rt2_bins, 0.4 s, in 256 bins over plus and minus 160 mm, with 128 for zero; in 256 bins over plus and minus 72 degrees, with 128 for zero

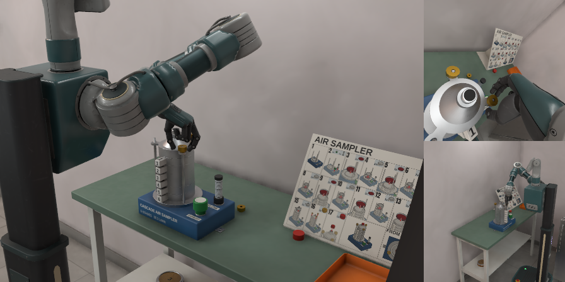R 374 -90 259, 1 0 -100, 44 -90 0, 34, tips 15 22 124, 24 71 125, 6 71 125, -10 40 66, -21 39 60. Base. Camera -692 -896 772, 78 51 -35, 55 -84 -1

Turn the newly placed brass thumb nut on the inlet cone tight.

0 128 128 128 128 128 130 243 131 153 118 126 117 124 127 118 123 128 128 126 128 128 127 128 128 128
